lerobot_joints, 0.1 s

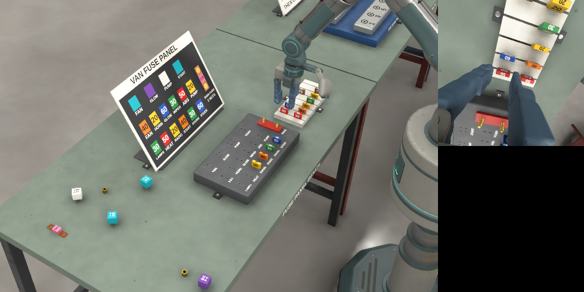R joints 17 44 104 1 32 -91, 554 -163 64, 0 1 -100, -95 30 0, 34. Torso joints 240. Base. Camera 385 1492 1346, 18 -72 -67, -97 -25 0
{"j1.pos": 17.5, "j2.pos": 44.1, "j3.pos": 103.7, "j4.pos": 1.0, "j5.pos": 31.9, "j6.pos": -90.9, "grip.pos": 37, "t1.pos": 239.7, "forward.pos": 0.0, "left.pos": 0.0, "turn_left.pos": 0.0}

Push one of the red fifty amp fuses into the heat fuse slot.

{"j1.pos": 17.4, "j2.pos": 44.4, "j3.pos": 103.8, "j4.pos": 0.5, "j5.pos": 31.3, "j6.pos": -90.4, "grip.pos": 37, "t1.pos": 239.8, "forward.pos": 0.0, "left.pos": 0.0, "turn_left.pos": 0.0}
